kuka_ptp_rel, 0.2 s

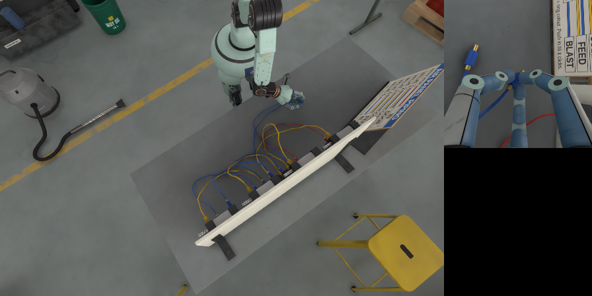R joints 24 40 133 -81 -56 64, 416 30 915, 46 67 -58, 88 -25 40, 9, tips 0 -14 145, 9 5 144, -11 9 146. Torso joints 314. Base. Camera 835 -601 2083, -35 14 -93, 55 83 -8

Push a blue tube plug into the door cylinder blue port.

GRIP(5.8)
